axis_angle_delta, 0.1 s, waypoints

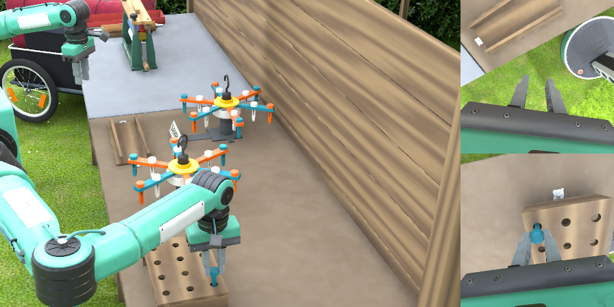R 463 -510 112, 2 0 -100, -98 21 -2, 21. L 438 342 256, 1 -1 -100, -77 -64 0, 28. Base. Camera -44 -1518 1038, 42 77 -49, 88 -47 1

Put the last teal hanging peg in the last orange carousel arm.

right position: 0.0 0.4 5.4; rotation: 0.72 0.22 0.66 0.3; gripper: 0.0
left position: 0.0 0.1 0.0; rotation: 0.21 0.43 0.88 0.4
base: 0.0 0.0 0.0
